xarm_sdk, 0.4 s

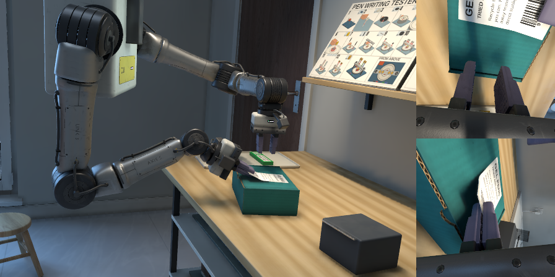R 444 -59 94, 90 8 -42, 42 4 91, 0. L 497 31 141, -1 0 -100, -100 -9 1, 28. Base. Camera 336 -1218 422, -1 98 -21, 100 2 6
right.set_servo_cartesian([443.6, -58.7, 93.7, 114.9, 0.1, 95.1])
right.set_gripper_position(3)
left.set_servo_cartesian([497.2, 30.5, 140.5, 179.7, 0.2, -84.8])
left.set_gripper_position(250)
base.move(0.0, 0.0, 0.0)

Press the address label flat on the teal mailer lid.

right.set_servo_cartesian([443.7, -58.0, 91.7, 114.9, 0.0, 95.2])
right.set_gripper_position(0)
left.set_servo_cartesian([512.4, -45.8, 110.6, 179.9, 0.1, -84.8])
base.move(-0.2, 0.2, 0.0)
